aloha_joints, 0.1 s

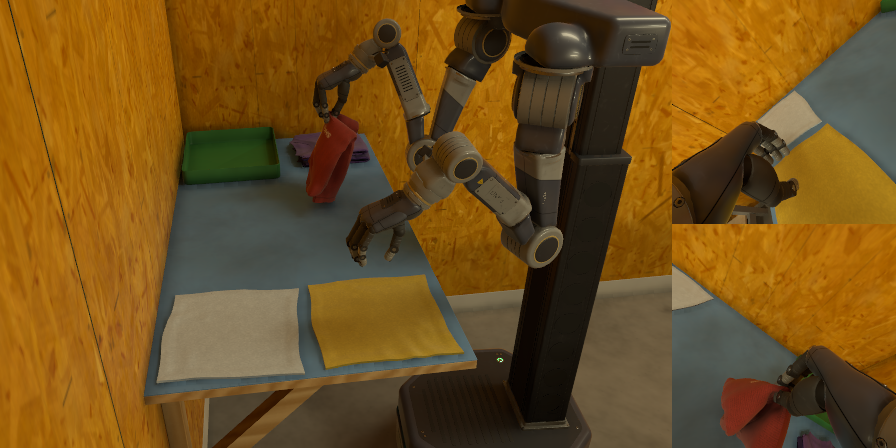R joints -17 30 27 130 -1 -113 -17, 439 -209 1038, 14 2 -99, 99 8 14, 0, tips 15 38 125, 22 51 126, 5 50 126, -13 47 122, -28 49 109. L joints 63 -2 -41 135 14 -93 -17, 378 260 944, 9 0 -100, -100 0 -9, 35, tips 15 -22 124, 21 -72 126, 4 -72 126, -13 -72 121, -28 -74 109. Torso joints 600. Base. Camera 505 1215 1564, -5 -86 -50, -100 6 -1
[1.097, -0.040, -0.709, 2.352, 0.239, -1.626, -0.298, 0.37, 0.015, -0.022, 0.124, 0.021, -0.072, 0.126, 0.004, -0.072, 0.126, -0.013, -0.072, 0.121, -0.028, -0.074, 0.109, -0.293, 0.522, 0.464, 2.262, -0.019, -1.972, -0.302, 0.00, 0.015, 0.038, 0.125, 0.022, 0.051, 0.126, 0.005, 0.050, 0.126, -0.013, 0.047, 0.122, -0.028, 0.049, 0.109, 0.600, 0.000, 0.000, 0.000]

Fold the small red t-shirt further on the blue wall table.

[1.097, -0.040, -0.709, 2.352, 0.239, -1.625, -0.298, 0.37, 0.015, -0.022, 0.124, 0.021, -0.072, 0.126, 0.004, -0.071, 0.125, -0.013, -0.072, 0.121, -0.028, -0.074, 0.109, -0.293, 0.523, 0.463, 2.261, -0.020, -1.972, -0.302, 0.00, 0.019, 0.074, 0.108, 0.019, 0.030, 0.116, 0.005, 0.040, 0.120, -0.013, 0.047, 0.122, -0.028, 0.050, 0.109, 0.600, 0.000, 0.000, 0.000]
